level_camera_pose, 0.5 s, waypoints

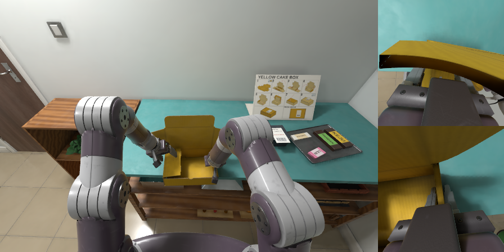R 130 716 477, 9 87 49, 99 -13 5, 19. L -104 654 469, 37 90 24, 92 -39 3, 68. Base. Camera 1540, 0 69 72, 100 0 0
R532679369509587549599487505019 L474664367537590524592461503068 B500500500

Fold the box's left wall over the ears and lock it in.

R533681369512585551598483506010 L475669368528593523595470503057
